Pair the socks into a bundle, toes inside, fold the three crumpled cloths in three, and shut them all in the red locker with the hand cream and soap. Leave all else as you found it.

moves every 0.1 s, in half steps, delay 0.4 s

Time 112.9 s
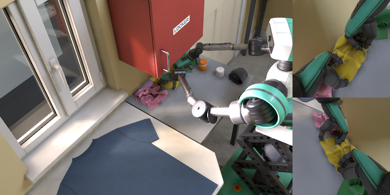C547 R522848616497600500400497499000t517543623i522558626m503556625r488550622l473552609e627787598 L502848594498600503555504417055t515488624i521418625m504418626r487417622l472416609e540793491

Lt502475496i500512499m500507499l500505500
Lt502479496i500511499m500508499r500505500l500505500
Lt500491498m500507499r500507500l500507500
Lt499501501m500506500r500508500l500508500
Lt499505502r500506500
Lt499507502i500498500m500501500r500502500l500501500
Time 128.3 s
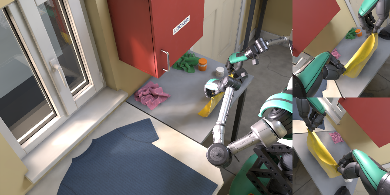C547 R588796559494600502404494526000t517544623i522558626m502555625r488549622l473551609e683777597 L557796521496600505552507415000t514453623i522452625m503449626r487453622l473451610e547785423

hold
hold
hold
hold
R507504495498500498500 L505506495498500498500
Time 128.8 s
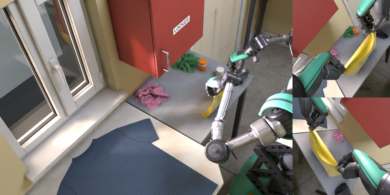C547 R590793558500600500403500525000t517544623i522558626m502555625r488549622l473551609e680776597 L559793520500600500551500414000t514453623i522452625m503449626r487453622l473451610e546784427

R512512492 L512512490
R515518489497500495500 L515518487497500495500
R517522487495500495500 L517522485495500495500
R517528487495500493500 L515526487495498493500
R517530489495500493500 L515530489495500493500
R512530492495500493500 L512530490495500495500
R507530495495500495500 L507530495495500495500
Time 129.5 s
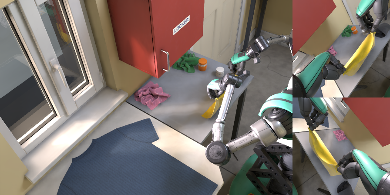C547 R592796556502600498403503525000t517544623i522558626m502555625r488549622l473551609e681777597 L561796518502600498550497414000t514453623i522452625m503449626r487453622l473451610e547784425

R500530500495500495500 L498530500495500493500
R493532507495500493500 L491532504495500495500
R485534513497500493500 L485534511495500495500
R480534516497500495500e496504499 L480534516497500495500
R478532518496500497500 L476532518497500495500
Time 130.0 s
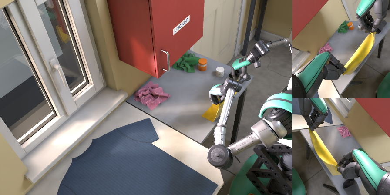C547 R596805553508599493404509525000t517544623i522558626m502555625r488549622l473551609e684779596 L564805515508599493550490414000t513453623i522452625m503449626r487453622l473451610e548786422

R476532520496500497500 L476530520496500497500
R473532521497500495500 L473530521496500497500
R473530523 L471530523498500498500
R471528525498500498500 L469528524498500498500
R468526526 L468526526498500498500
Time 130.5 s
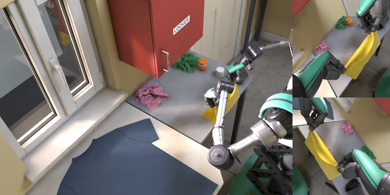C547 R591813557513599489404515524000t517544623i522558626m502555625r488549622l473551609e683781596 L560814519513599489550484415000t513453623i522451625m503448626r487453622l473451610e550789423

R468524526498500500500 L466524526
R471522525 L469522524
R471520523500500500500 L471520521500500500500t508463476
R473518521 L473518521
R475516522 L474516519
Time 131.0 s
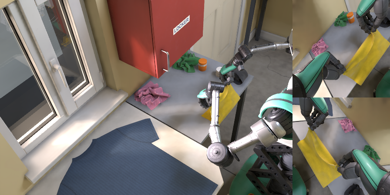C547 R583821563516598487405518523000t517544623i522558626m502555625r488549622l473551609e678784594 L552822525516598487549480415000t513452623i522451625m503448626r487453622l473451610e550792428

R478514520 L476514520
R480510516 L480510516
R485506511 L486506509
R493504505 L493504505
hold
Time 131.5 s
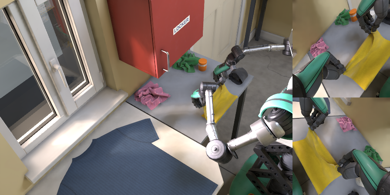C547 R576827569516598486405519523000t517544623i522558626m502555625r488549622l473551609e674786593 L545827531516598486549480415000t513452623i522451625m503448627r487453622l473451610e550794433

hold
R502498500
hold
hold
hold
R502498500
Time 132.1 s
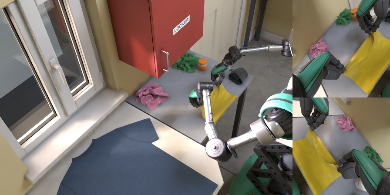C547 R573828571516598487405519523000t517544623i522558626m502555625r488549622l473551609e672787592 L542828533516598487549480415000t513452623i522451625m503448626r487453622l473451610e550794436

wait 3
R504502499 L503502495e497494493
R507506497500496500500 L508504491500502500500
R511508496500494500500 L513508488
R513510495500494500500 L515510485500504498500
R516512491498496500500 L516512483
R518512489498496500500 L518512483502502500500
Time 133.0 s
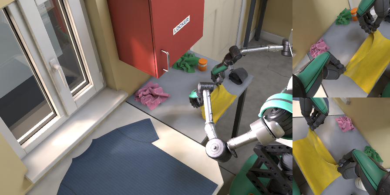C547 R574829571516598487404519523000t517544623i522558626m502555625r488549622l473551609e672787592 L543829533516598487549480415000t513452623i522451625m503448627r487453622l473451610e550794435

R519512487 L520512484
R520512484 L520510482
R522512482 L522512482
R524514482 L524512480
R524514482 L524514482
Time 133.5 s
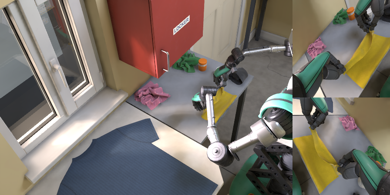C547 R578832569516598487404519518000t517544623i522558626m502555625r488549622l473551609e676788592 L547832529516598487547481414000t513452622i522452625m503448627r487453622l473451610e551794430

R522516482500500500500t504533479m502491496 L520516484
R519518486 L519518486
R517522485502500502500 L517522485
R515526487 L517526487502500502500
R515526489502500502500e515500499 L515526489
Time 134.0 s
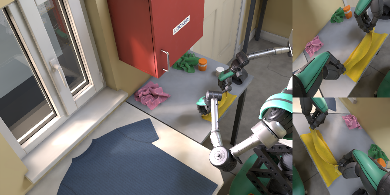C547 R584835564516598487403519518000t517547621i522558626m502551623r488549622l473551609e681789592 L553836524516598487547481413000t513452622i522452625m503448627r487453622l473451610e553795425

R512522490504500503500 L512522490502500502500
R509516494 L509516494504502503500
R505510495
L500502498500500502500
R500500500
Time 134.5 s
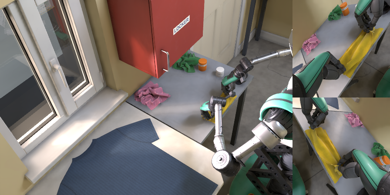C547 R588842561514598488403516519000t517547622i522558626m503551624r488549622l473551609e685790591 L557842520515598488547483413000t513452622i522452625m503448627r487453622l473451610e555796420

L500500500
hold
hold
hold
hold
hold
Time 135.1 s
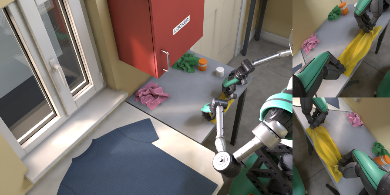C547 R589844560514598489403516519000t517548621i522558626m503551624r488549622l473551609e686790591 L558844520513599489547484413000t513452622i522452625m503448627r487453622l473451610e556796418

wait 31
R500502502503500505500 L500502500504500503500
R500506502506500509500 L500506498507500507500
R502506502508500510500 L500508498506500509500
R502504502507500507500 L500506498507500507500
R502504502505500505500 L500504498505500505500
R500502500502500502500
R500500500
Rm502491495
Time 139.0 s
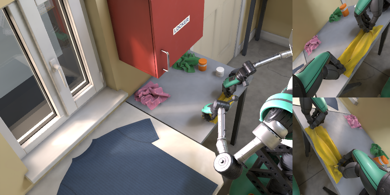C547 R589845561508599493402509519000t517548621i522558626m503551624r488549622l473551609e688791591 L557845520508599493547490412000t513452622i522452625m503448627r487453622l473451610e557796417

L500500500
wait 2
Rm501491495 Lt507465477i496524487
Rt502522488i497480491m501495497r500502500l499502500 Lt505475486i497516492m502510494r500498500l499497500
Rt499503499i498491497m501502500r500506500l500505500 Lt503496497i499500499m501501497r500493500l499494500
Rt498491503i499498499m501505501r500508500l499509500 Lt502510502i500491502m501496499r500492500l499491500
Rt498489503i500498499m500505501l501505500 Lt501512502i500492501m501496499r500492500l500494500
Rt498488503m500504501l500504500 Lt500512503i499497499m501497499l500495500
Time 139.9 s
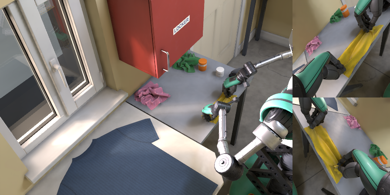C547 R589845561507600494402508519000t517548621i523558626m503551624r488549622l473551609e689791590 L557846520507600495547492412000t513452622i522451625m503448627r487453622l473451610e557796415

Rt499494501m500502500
Rt500499500 Lt500501500
Rt501499500i500503500m500502500r500503500l500503500 Lt500501500i500498500m500498500r500498500l501497500
L500498500
R502498500t500499500i500502500 Lt500501500
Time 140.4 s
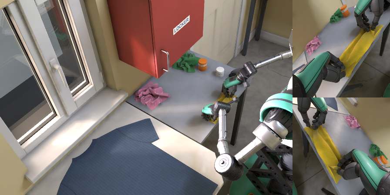C547 R589845561507600494402508519006t514536625i521556625m504557626r488557622l473558609e689791590 L557846520507600495547492412005t515464625i522443626m504443625r487443622l472442609e557796415

Ll500499500
Rt500498500i500502500m500502500r500502500l500502500 Lt500502500i500497500m500498500r500498500l500498500
hold
Ri500502500l500502500
L500498500
R502498498t500498500i500502500m500502500r500502500l500502500 Lt500503500i500498500m500497500r500497500l500497500
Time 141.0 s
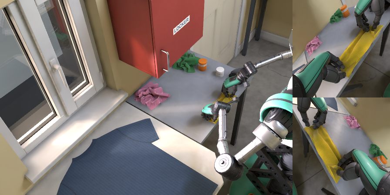C547 R589845561507600494402508519010t515535625i521559625m504559626r488560622l472562609e689791591 L557845520507600495547492412009t515465625i521442625m504441625r487441622l473439610e557796415

Rt500497500i500503500m500503500r500503500l500503500
R502498500i500502500m500502500r500502500l500502500 L500498498i500498500
Rt500496499i500504500m500504499r500504500l500504500 Lt500503500i500497500m500497500r500497500l500497500
R500494500t500498499i500502500m500502499r500502500l500502500 L500494500
R500486502t500495500i500505500m500505500r500505500l500505500 L498488500t500504500i500495500m500496500r500496500l500496500
